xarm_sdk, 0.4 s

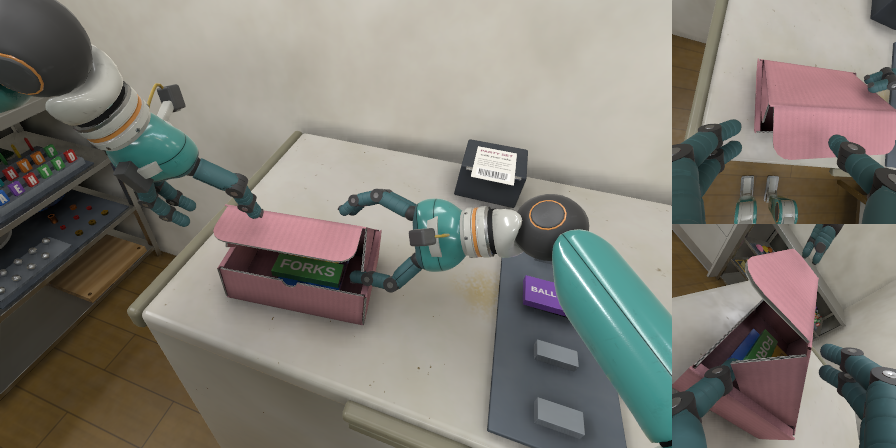R 607 -60 896, 2 92 -40, 59 31 74, 77, tips 0 -51 146, 12 43 147, -12 42 147. L 536 103 965, 36 -20 -91, 6 -97 24, 85, tips 0 53 145, 12 -49 147, -12 -50 147. Base. Camera 244 -153 1269, 70 24 -68, 32 -95 0
right.set_servo_cartesian([607.3, -60.4, 895.9, 118.2, -32.5, 162.4])
right.set_gripper_position(516)
right.move_thumb(0.0, -50.8, 145.5)
right.move_index(11.5, 43.3, 146.6)
right.move_middle(-11.5, 42.4, 146.6)
left.set_servo_cartesian([536.4, 103.4, 964.7, 165.5, -19.8, 8.6])
left.set_gripper_position(575)
left.move_thumb(0.0, 52.9, 145.4)
left.move_index(11.5, -49.3, 146.6)
left.move_middle(-11.5, -49.8, 146.7)
base.move(0.0, 0.0, 0.0)

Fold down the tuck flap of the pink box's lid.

right.set_servo_cartesian([607.4, -90.9, 902.9, 118.4, -30.6, 162.9])
right.set_gripper_position(483)
right.move_thumb(0.0, -45.9, 145.4)
right.move_index(11.5, 38.8, 146.5)
right.move_middle(-11.5, 38.2, 146.6)
left.set_servo_cartesian([541.7, 97.8, 964.7, 165.5, -19.8, 8.6])
left.set_gripper_position(629)
left.move_thumb(0.0, 56.3, 145.4)
left.move_index(11.5, -55.5, 146.6)
left.move_middle(-11.5, -55.4, 146.7)
base.move(-0.2, 0.0, 0.0)
